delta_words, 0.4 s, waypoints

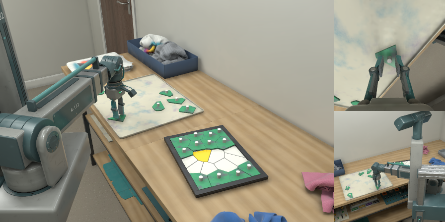R -236 710 1222, 1 100 0, -50 0 -87, 27. Base. Camera 743, -2 50 87, 100 3 0

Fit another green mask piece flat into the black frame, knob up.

R down 4 B500500500
